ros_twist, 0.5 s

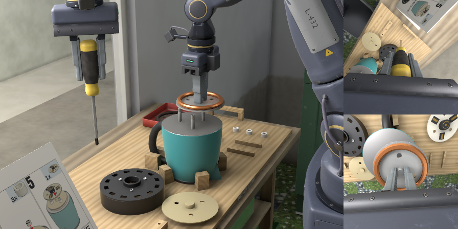R 477 -36 215, 0 0 -100, -2 -100 0, 15. L 518 336 379, -1 0 -100, 82 57 -1, 29. Base. Camera -36 1041 652, 45 -81 -38, -88 -48 -2

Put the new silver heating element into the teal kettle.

right_twist: {linear: {x: 0.016, y: 0.046, z: -0.007}, angular: {x: 0.00, y: 0.00, z: 0.00}}
right_gripper: {position: 0.009}
left_twist: {linear: {x: 0.000, y: 0.001, z: 0.000}, angular: {x: 0.00, y: 0.00, z: 0.00}}
left_gripper: {position: 0.000}
cmd_vel: {linear: {x: 0.000, y: 0.000}, angular: {z: 0.000}}
